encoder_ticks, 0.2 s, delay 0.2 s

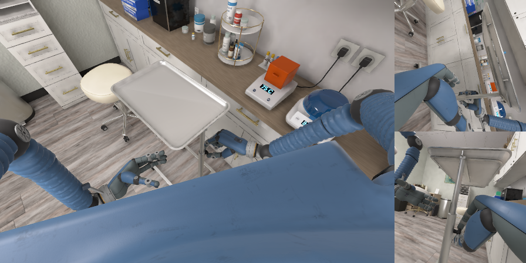R joints 52 47 54 80 -110 50 15, 509 -200 607, 21 65 -73, 71 41 57, 8, tips 27 50 198, 30 96 199, 11 71 102, -18 68 90. L joints 68 11 3 82 -78 87 98, 437 65 710, -20 -97 12, -90 23 38, 154, tips 26 17 196, 37 -167 199, 7 -168 200, -22 -169 194. Torso joints 319. Head -16 56. Camera 87 -22 1471, 54 -15 -83, -27 -96 0
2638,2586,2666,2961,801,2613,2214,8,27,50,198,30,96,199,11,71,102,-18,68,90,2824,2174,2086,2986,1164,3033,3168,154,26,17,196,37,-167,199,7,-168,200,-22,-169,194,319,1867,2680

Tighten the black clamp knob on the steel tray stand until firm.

2784,2609,2627,3079,869,2293,2282,0,30,78,188,34,70,190,11,72,101,-18,68,90,2827,2175,2085,2991,1165,3032,3166,154,26,17,196,37,-167,199,7,-168,200,-22,-169,194,318,1866,2680
